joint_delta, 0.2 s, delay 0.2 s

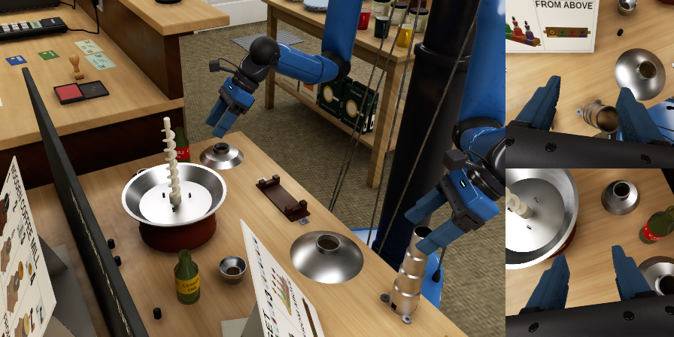R joints -10 -1 119 -14 -84 -158, 530 -192 193, 57 -14 -81, -25 -97 -1, 53. L joints 41 9 115 40 -110 119, 472 385 238, 48 -37 -79, -61 -79 -1, 68. Torso joints 716. Base. Camera 1050 693 769, -48 -67 -57, -81 58 1

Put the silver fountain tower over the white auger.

R583474512530436493500 L513497496507499489500 B500500500
